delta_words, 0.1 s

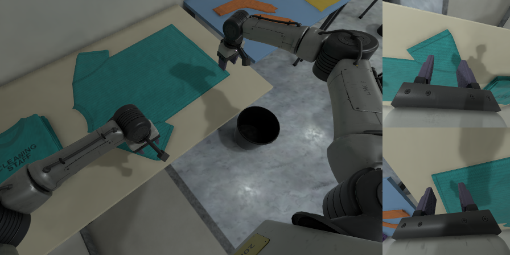R 158 580 563, 0 100 0, -80 0 -60, 50. L -153 581 192, 0 100 0, -80 0 -60, 50. Base. Head -37 66. Camera 704, 0 92 40, 100 0 0

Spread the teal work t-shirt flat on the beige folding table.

R right 2 down 42 away 17 tipaway 0 L right 11 down 42 near 2 tipaway 0
